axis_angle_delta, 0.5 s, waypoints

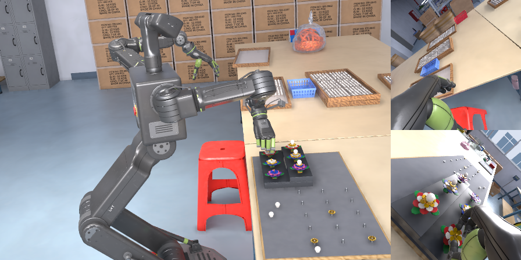R 428 -95 48, 0 0 -100, -6 -100 0, 11, tips 17 28 106, 18 64 108, 7 43 69, -10 41 61, -22 40 55. L 314 456 253, 0 0 -100, -100 0 0, 96, tips 15 12 123, 21 -106 124, 4 -106 125, -13 -107 122, -28 -104 102. Base. Camera -153 -1725 815, 17 92 -35, 97 -21 -9

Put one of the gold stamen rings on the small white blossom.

right position: 0.0 0.0 0.0; gripper: 2.1; thumb: 0.0 -0.5 0.0; index: -0.1 0.7 0.0; middle: 0.0 0.0 0.4; ring: 0.0 0.0 0.2; little: 0.0 0.0 0.2
left position: 0.0 0.0 0.0; rotation: 0.99 -0.14 -0.04 0.1
base: 0.0 0.0 0.0
